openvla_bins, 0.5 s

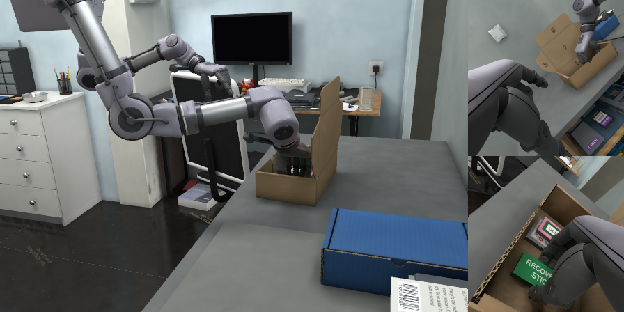R 141 67 1067, 6 93 37, 42 -36 83, 30, tips 15 15 125, 22 60 125, 5 61 125, -12 61 121, -30 56 109. L -43 -196 1368, 37 93 5, -68 23 70, 71, tips 15 12 123, 26 -105 125, 5 -44 75, -11 -40 66, -27 -38 59. Base. Camera 1297, -5 -94 -34

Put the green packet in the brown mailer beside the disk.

128 129 128 128 128 128 46 127 110 131 129 135 131 128 130 130 128 130 129 128 128 128 128 128 128 128 128 128 190 128 128 128 128 128 128 128 128 128 128 128 128 128 128 128 128 128 128
